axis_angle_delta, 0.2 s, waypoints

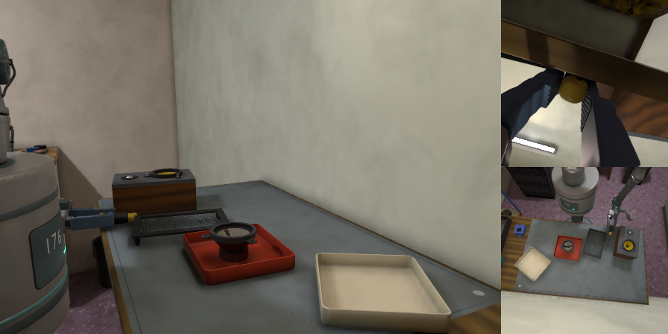R 186 396 823, 99 14 -6, -14 99 0, 30. Base. Camera 365 -644 1140, 18 96 -19, 98 -19 -2

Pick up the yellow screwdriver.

position: 0.0 0.0 1.7; rotation: 0.40 0.80 0.44 0.3; gripper: 0.0
base: -0.1 -0.1 0.0
